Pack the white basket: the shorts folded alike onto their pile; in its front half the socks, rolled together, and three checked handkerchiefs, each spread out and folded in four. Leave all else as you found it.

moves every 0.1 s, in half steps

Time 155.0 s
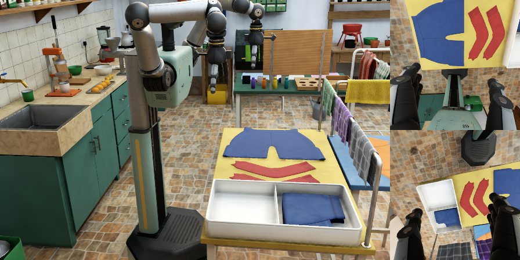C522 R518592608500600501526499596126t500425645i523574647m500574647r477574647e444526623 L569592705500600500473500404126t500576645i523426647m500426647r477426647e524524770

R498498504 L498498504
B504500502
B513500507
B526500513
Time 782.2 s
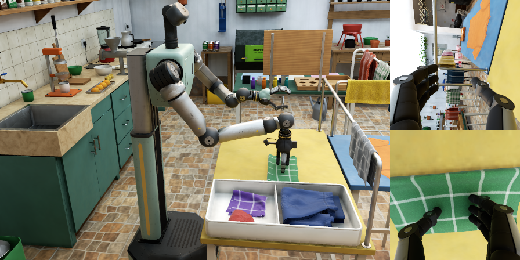C522 R598708654500600502519498598053t500464645i523535647m500535647r477535647e509668656 L617651738598509483491600501065t500542645i523459647m500459647r477459647e525653822

R497502500
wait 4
Rt500502500i500498500m500498500r500498500
Rt500505500i500495500m500495500r500495500
Rt500509500i500491500m500491500r500491500
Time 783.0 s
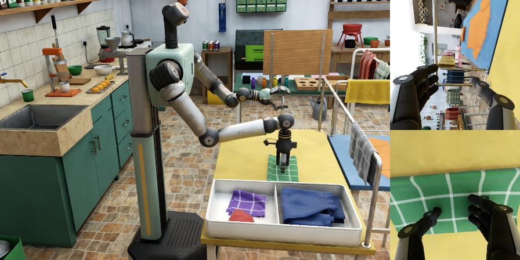C522 R598708654500600502519498598053t500464645i523534647m500534647r477534647e509668656 L617651738598509483491600501065t500542645i523459647m500459647r477459647e525653822

Rt500512500i500489500m500489500r500489500
Rt500513500i500488500m500488500r500488500
Rt500513500i500488500m500488500r500488500
Rt500513500i500488500m500488500r500488500
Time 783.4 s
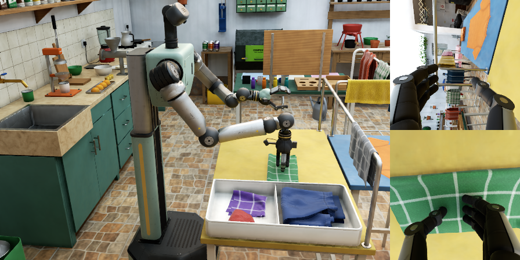C522 R598708654500600502519498598026t500477645i523521647m500520647r477520647e509668656 L617651738598509483491600501065t500542645i523459647m500459647r477459647e525653822

Rt500505500i500498500m500498500r500498500
Rt500505498i500497499m500497499r500497499
R497500500t500508497i500495498m500495498r500495498
Rt500509496m500494498r500493498
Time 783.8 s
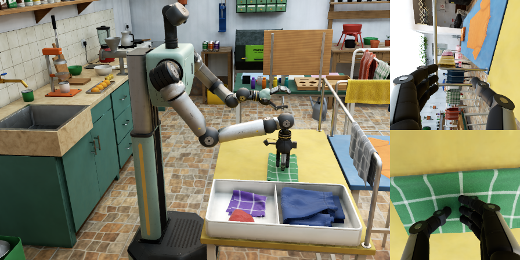C522 R598708654500600502519498598012t500485644i523515646m500514646r477515646e509668656 L617651738598509483491600501065t500542645i523459647m500459647r477459647e525653822

Rt500507498
hold
Rt500502500i500498500m500498500
Rt500497503i500500502m500501502r500501502
Rt500496502i500502501m500503501r500502501
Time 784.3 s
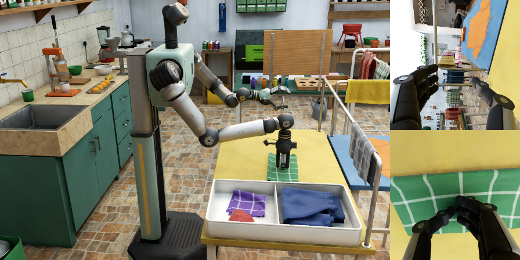C522 R598708654500600502519498598003t500490643i523510646m500511646r477510646e509668656 L617651738598509483491600501065t500542645i523459647m500459647r477459647e525653822

Rt500500501i500500501m500500501r500499500
Rt500498501i500501500m500501500r500501500
Rt500501500i500498500m500498500r500499500
Rt500504498i500497499m500497499r500498499
Rt500499501i500499500m500499500r500500501
Rt500500501r500501500
Rt500497502r500501501
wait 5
Rt500498500
hold
hold
hold
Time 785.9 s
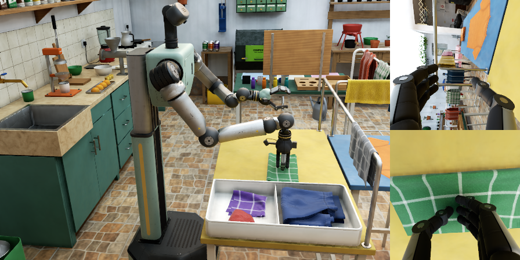C522 R598708654500600502519498598004t500488645i523510646m500510646r477510647e509668656 L617651738598509483491600501065t500542645i523459647m500459647r477459647e525653822

Rt500499501
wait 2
R499494498t500494500i500505500m500504500r500504500
R497488500499500498500t500490500i500508500m500508500r500508500
R497486500t500488500i500511500m500511500r500511500
R498488501497502500500t500489500i500512501m500512501r500512500
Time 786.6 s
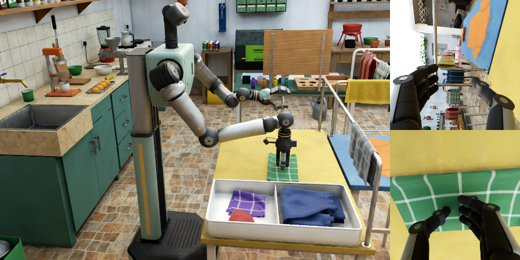C522 R598706654501600502519498598018t500481645i523516646m500516646r477517647e509668656 L617651738598509483491600501065t500542645i523459647m500459647r477459647e525653822

R500490503t500489500i500512501m500512501r500512500
R500490503t500490500i500511500m500511500r500511500
R501490504r500507500
R501492507
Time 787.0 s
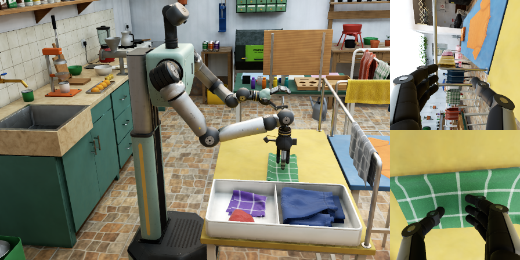C522 R598705655501600501520499598042t500469645i523529647m500529647r477529647e510668655 L617651738598509483491600501065t500542645i523459647m500459647r477459647e525653822

R502494509
R502496509
R500498510
R500502510
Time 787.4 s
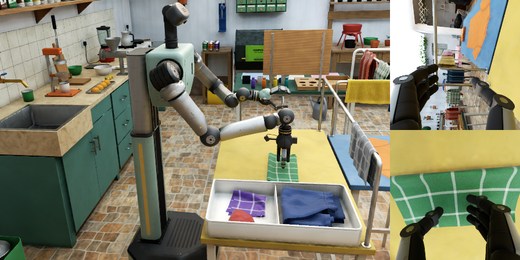C522 R599704657501600501520499598045t500468645i523531647m500531646r477530647e510667656 L617651738598509483491600501065t500542645i523459647m500459647r477459647e525653822

R501504507
R501504504
R500504503
R497504500
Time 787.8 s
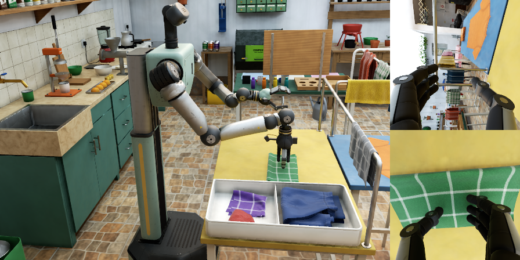C522 R599705659501600501520499598046t500468645i523531647m500531646r477530647e511667657 L617651738598509483491600501065t500542645i523459647m500459647r477459647e525653822

R496506498
R499506498
hold
R497500500
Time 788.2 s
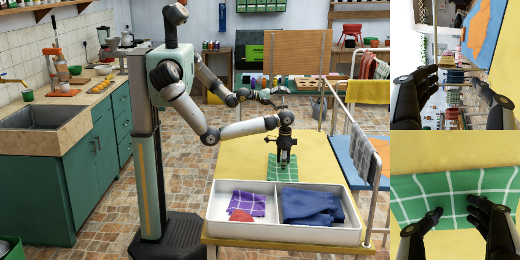C522 R599706659501600501520499598046t500468645i523531647m500531646r477530647e510667657 L617651738598509483491600501065t500542645i523459647m500459647r477459647e525653822

hold
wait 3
R499500498
R499502498
hold
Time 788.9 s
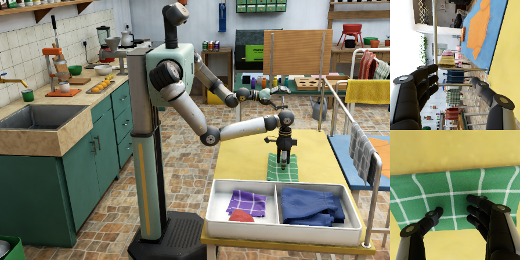C522 R599707659501600501520499598046t500468645i523531647m500531646r477530647e510667657 L617651738598509483491600501065t500542645i523459647m500459647r477459647e525653822

R497502500
hold
R497502500498500501500
hold
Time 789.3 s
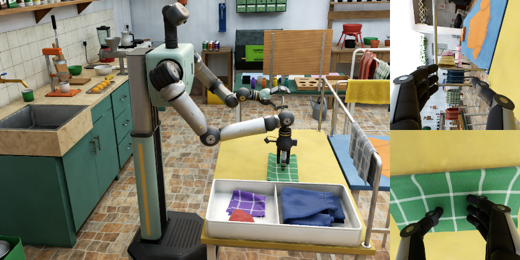C522 R599708659500600500520500598046t500468645i523531647m500531646r477530647e510667657 L617651738598509483491600501065t500542645i523459647m500459647r477459647e525653822

R499500498
R499502498
hold
R497500500
R497502500
hold
R499498498
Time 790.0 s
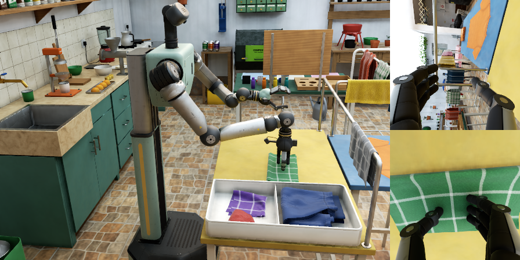C522 R599708659500600500520500598045t500467645i523531646m500531646r477530646e510667657 L617651738598509483491600501065t500542645i523459647m500459647r477459647e525653822

hold
hold
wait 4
R496500498
R496502498
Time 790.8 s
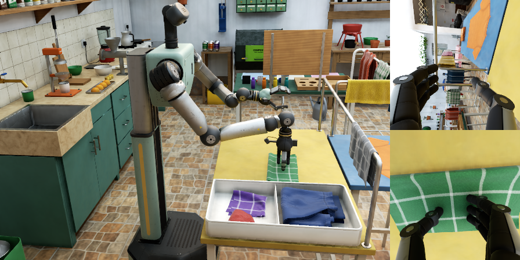C522 R599708659500600500520500598046t500467645i523531646m500531646r477530647e510667657 L617651738598509483491600501065t500542645i523459647m500459647r477459647e525653822

R497502500500498500500
R497504500
Rr500501500
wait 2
Rt500504499i500497500m500497500r500497500
Rt500507499i500493500m500494500r500493500
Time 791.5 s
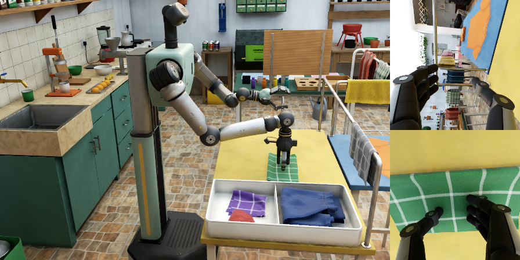C522 R599708659500600500519500598045t500468645i523530646m500530646r477530646e510667657 L617651738598509483491600501065t500542645i523459647m500459647r477459647e525653822

Rt500511500i500490500m500490500r500490500
Rt500511500i500488500m500489500r500489500
R496502498500500500500t500511500i500489500m500489500r500489500
Rt500512500i500489500m500489500r500489500
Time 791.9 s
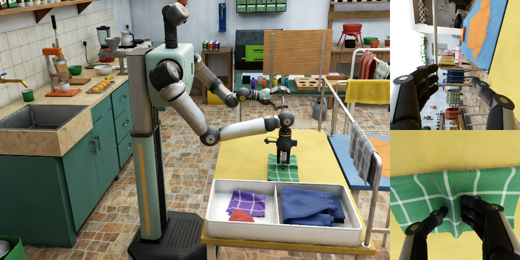C522 R599708659500600500519500598023t500479645i523519646m500519646r477519646e510667657 L617651738598509483491600501065t500542645i523459647m500459647r477459647e525653822

Rt500502500i500499500m500499500r500499500
Rt500505498i500498499m500498499r500498499
Rt500508497i500496499m500496499r500496499
Rt500509497
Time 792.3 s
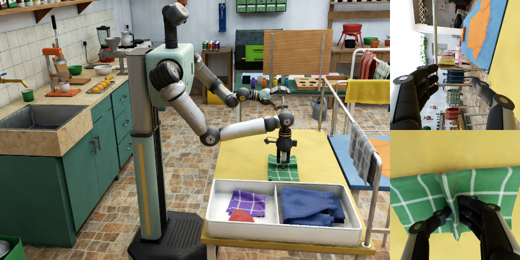C522 R599708659500600500519500598012t500485644i523514646m500515646r477514646e510667657 L617651738598509483491600501065t500542645i523459647m500459647r477459647e525653822

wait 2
Ri500498500m500498500r500498500
Rt500502500
Ri500498500m500498500
Rt500502500r500499500
Ri500498500m500498500r500499500
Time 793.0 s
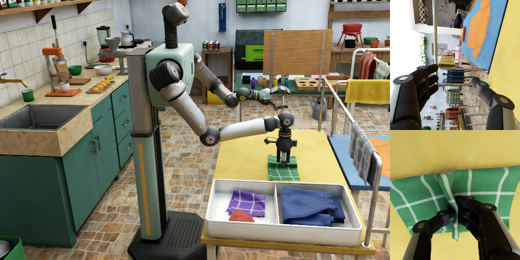C522 R599708659500600500519500598001t500492642i523509645m500511646r477509645e510668657 L617651738598509483491600501065t500542645i523459647m500459647r477459647e525653822

Rt500503500r500498500
Rm500497499
Rt500503499i500498499
Rm500496499
R499502498t500501500i500499500m500497500
Ri500501501
Rt500500501m500498500
Rt500499501r500500501
Rr500501501
hold
Rt500499500
Rm500499500
Rt500498501
Ri500501500
Rt500509496i500503501m500494498r500504501
hold
Rt500509495
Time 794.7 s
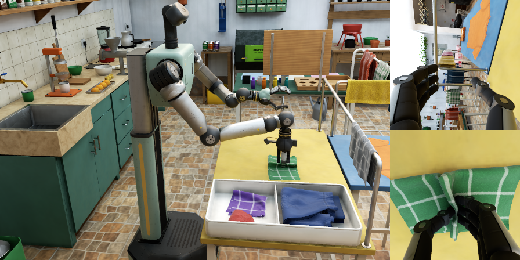C522 R599708659500600500519500598000t500492643i523509646m500510646r477509646e510667657 L617651738598509483491600501065t500542645i523459647m500459647r477459647e525653822

Rt500509496
hold
Rt500509496m500494498
hold
Rm500494498
hold
Rm500494498
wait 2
R497500500m500494498 L499496498
R497492500e501488502 L499488498e502488499
R497478500t500509496e503474500 L497474500e502476499
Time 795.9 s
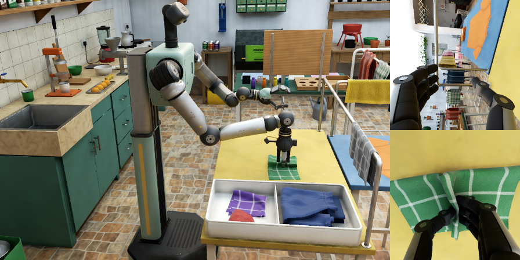C522 R599708659500600500519500598000t500494643i523510647m500511646r477511647e510667657 L617650738598509483491600501065t500542645i523459647m500459647r477459647e525653822

R499464498t500509495i500501500m500494498e503462500 L496464498e500464500
R499454498m500494498e504456499 L496456498e502458499
R497446500m500494498e504454499 L496446498e504456499
R497448500t500508496m500494498e504456499 L497446500e504458499
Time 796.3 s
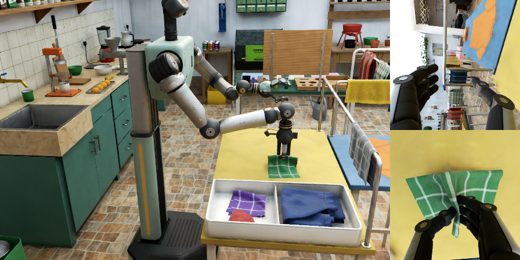C522 R599697659500600500519500598000t500495642i523511647m500513647r477512647e510658657 L617638738598509483491600501065t500542645i523459647m500459647r477459647e525644822

R499454498m500494498e504458502 L497454500e502460499
R499462498e503458500 L496462498e502462499
R497462500m500494498e503458500 L497462497e502460499
R496458498e503458500 L499458498e502460499
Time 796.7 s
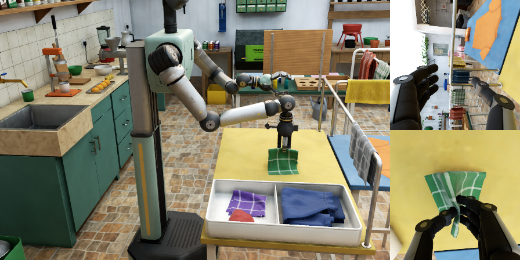C522 R599688659500600500519500598000t500496642i523511647m500513647r477512647e510649657 L617630738598509483491600501065t500542645i523459647m500459647r477459647e525635822

R497460500m500494498e503458500 L497460500e500460500
R497460500e503458500 L496460498e500460500
R499460498m500494498e503458500 L496460498e502460499
R499458498e503458500 L496458498e502460499
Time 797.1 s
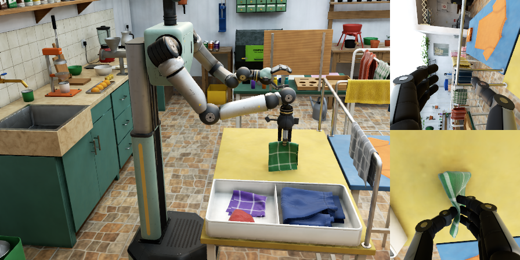C522 R599680659500600500519500598000t500496642i523511647m500514647r477512647e510640657 L617622738598509483491600501065t500542645i523459647m500459647r477459647e525626822

R497458500e504458499 L497458500e502460499
R496458498m500494498e503458500 L499458498e502460499
R497458497e503456500 L499456498e502458499
R497460500e503456500 L496460498e502458499
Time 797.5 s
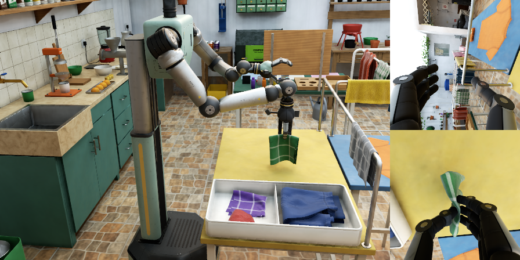C522 R599670659500600500519500598000t500497642i523511647m500514647r477512647e510632657 L617612738598509483491600501065t500542645i523459647m500459647r477459647e525617822

R497462500e503456500 L496462498e502458499
R499470498e503458500 L496470498e499462498
R499482498e503474500 L496482498e499476498
R497494500
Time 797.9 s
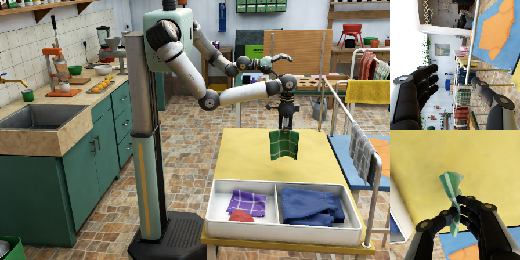C522 R599665659500600500519500598000t500497642i523511647m500514647r477512647e510624657 L617607738598509483491600501065t500542645i523459647m500459647r477459647e525610822

hold
hold
hold
hold
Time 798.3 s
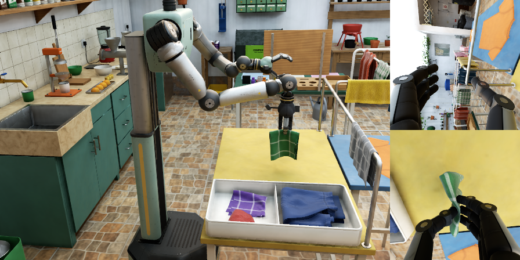C522 R599665659500600500519500598000t500497642i523511647m500514647r477512647e510624657 L617607738598509483491600501065t500542645i523459647m500459647r477459647e525610822

hold
hold
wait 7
R487490493501510494500
R476482489501520492500
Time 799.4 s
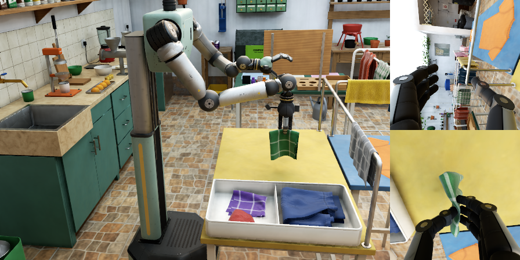C522 R599664658502600500522499597000t500497642i523511647m500514647r477512647e509625657 L617607738598509483491600501065t500542645i523459647m500459647r477459647e525610822

R469482487500524490500
R469482487500524490500
R469484484501524489500m500494498
R469486484501524489500
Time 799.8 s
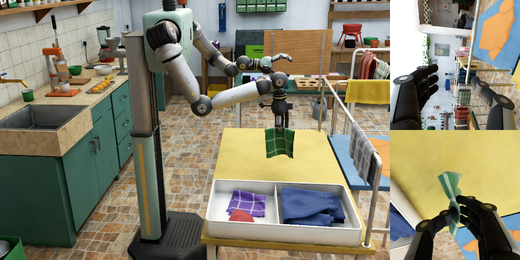C522 R593661656508600500537497593000t500497642i523511647m500514647r477512647e500630654 L617607738598509483491600501065t500542645i523459647m500459647r477459647e525610822

R468486485501524492500 L499498498
R468486485501524492500
R466488486501524492500
R463492483501524492500
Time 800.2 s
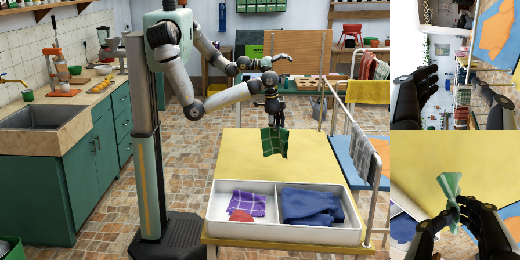C522 R586658652517599498555492583000t500497642i523511647m500514647r477512647e492633651 L617607738598509483491600501065t500542645i523459647m500459647r477459647e525610822

R462492482502524493500
R461490480505524493500
R459490481506524495500
R458492480506526495500m500494498e464506480
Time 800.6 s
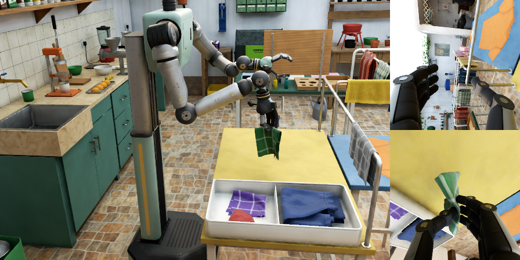C522 R578656648521598498569487571000t500497642i523511647m500514647r477512647e483636648 L617607738598509483491600501065t500542645i523459647m500459647r477459647e525610822

R457494481503526495500
R457494481503524495500
R457494481506524495500
R455494479506524495500
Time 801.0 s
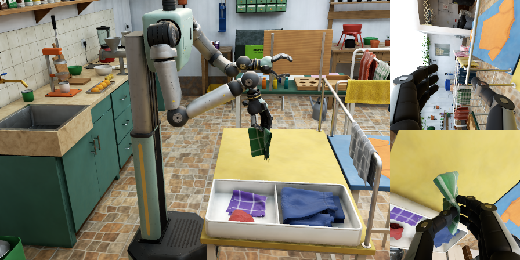C522 R569655644525597497581481556000t500497642i523511647m500514647r477512647e473637643 L617607738598509483491600501065t500542645i523459647m500459647r477459647e525610822

R455494479503524495500
R457496481503524495500
R455498482505526493500
R458498483506524495500
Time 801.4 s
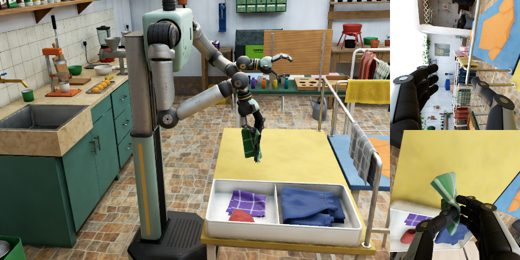C522 R559655640529596496589475538000t500497642i523511647m500514647r477512647e463637641 L617607738598509483491600501065t500542645i523459647m500459647r477459647e525610822

R458498483506524498500
R458500485507524499500
R460500486507524499500
R459500484507526499500
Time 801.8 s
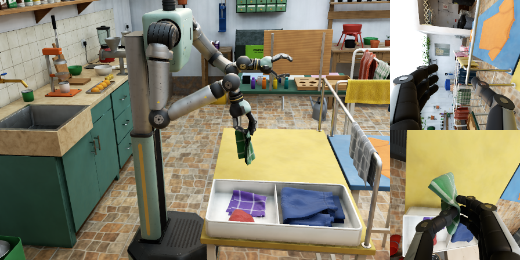C522 R550655636529596495594472520000t500497642i523511647m500514647r477512647e454637640 L617607738598509483491600501065t500542645i523459647m500459647r477459647e525610822

R458500485507526499500
R458500485507524499500
R459502487506524498500
R459502487506524498500
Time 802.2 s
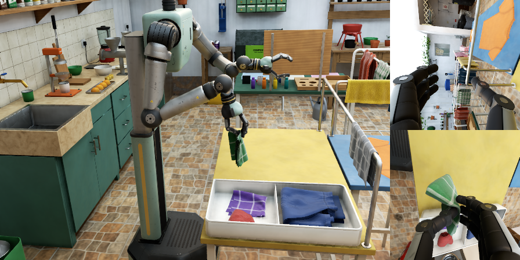C522 R541655633529596495596471500000t500497642i523511647m500514647r477512647e445636641 L617607738598509483491600501065t500542645i523459647m500459647r477459647e525610822

R460502486507524499500m500494498
R462504487507524499500
R475502492
R490500498500504500500
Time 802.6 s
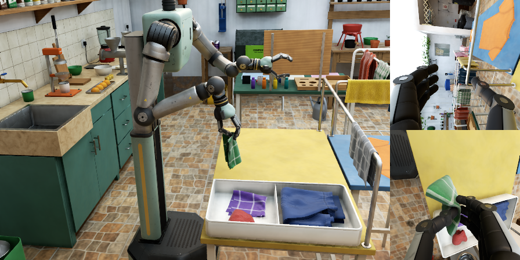C522 R535656630529596495594471484000t500497641i523511647m500514647r477512647e438634643 L617607738598509483491600501065t500542645i523459647m500459647r477459647e525610822

hold
hold
hold
hold
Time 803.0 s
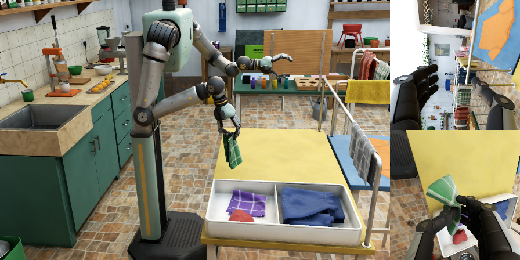C522 R534656630529596495594471484000t500497641i523511647m500514647r477512647e438634643 L617607738598509483491600501065t500542645i523459647m500459647r477459647e525610822

B500497500
B500487500
B500473500
B500460500
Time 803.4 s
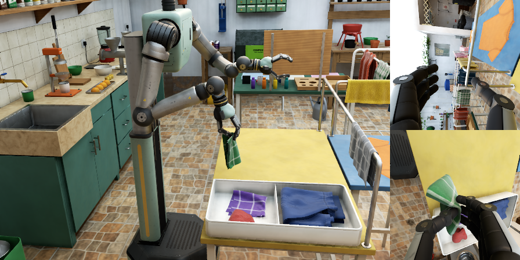C522 R534655626529596494594471484000t500497641i523511647m500514647r477512647e437634637 L616607734598509483491600501065t500542645i523459647m500459647r477459647e524610817

B501450500
B501444500
R499500498502500499500 B500442500
B500446500
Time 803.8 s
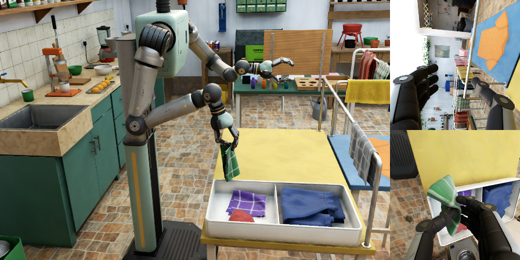C522 R529656600529596495594471483000t500497641i523511647m500514647r477512647e433634614 L612607708598509483491600502065t500542645i523459647m500459647r477459647e520610793

B500452500
R498496507 B500463500
B500477500
B501490500
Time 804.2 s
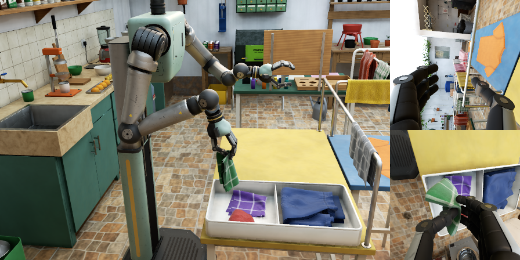C522 R526656583529595496594470483000t500497641i523511647m500514647r477512647e430634597 L609607691598509483491600502065t500542645i523459647m500459647r477459647e517610777

hold
hold
hold
hold
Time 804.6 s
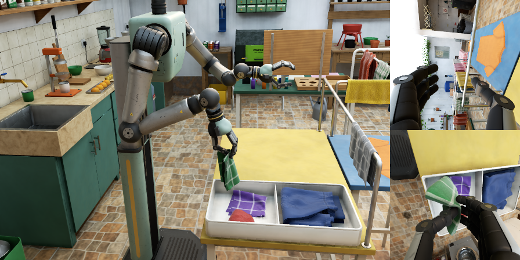C522 R527656585529595495594470484000t500497641i523511647m500514647r477512647e430634598 L610607693598509483491600501065t500542645i523459647m500459647r477459647e517610777

hold
hold
hold
hold
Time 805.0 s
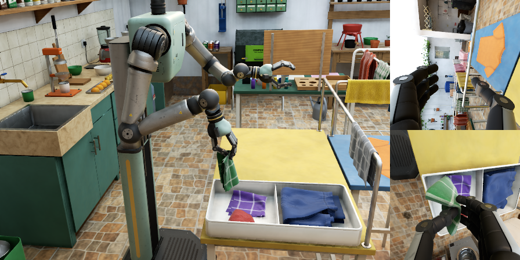C522 R526656584529596495594470483000t500497641i523511647m500514647r477512647e430634597 L609607691598509483491600502065t500542645i523459647m500459647r477459647e517610776

hold
hold
hold
hold
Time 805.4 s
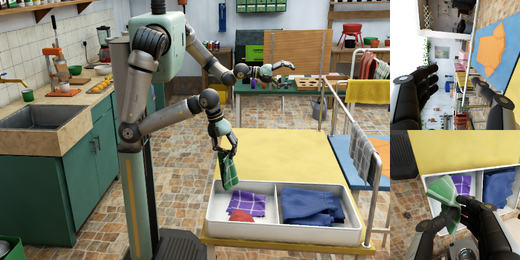C522 R527656584529596495594470484000t500497641i523511647m500514647r477512647e430634597 L609607692598509483491600501065t500542645i523459647m500459647r477459647e517610776

hold
hold
hold
hold
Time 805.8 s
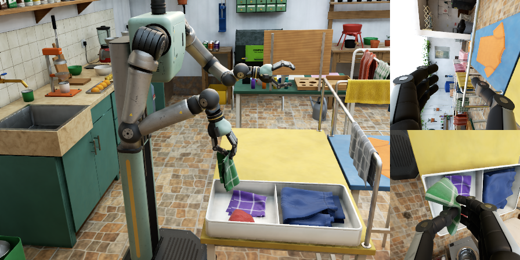C522 R527656584529595495594470484000t500497641i523511647m500514647r477512647e430634597 L609607692598509483491600501065t500542645i523459647m500459647r477459647e517610776

hold
hold
hold
hold
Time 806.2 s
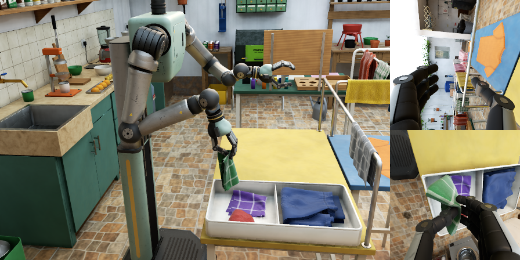C522 R527656584529596495594470484000t500497641i523511647m500514647r477512647e430634597 L609607692598509483491600501065t500542645i523459647m500459647r477459647e517610776

hold
hold
hold
hold
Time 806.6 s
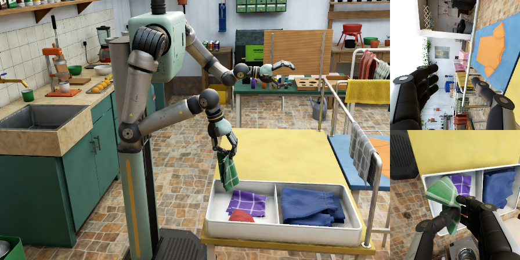C522 R527656584529596495594470484000t500497641i523511647m500514647r477512647e430634597 L609607692598509483491600501065t500542645i523459647m500459647r477459647e517610776

hold
hold
R488510494501498504500
R479520486501494507500
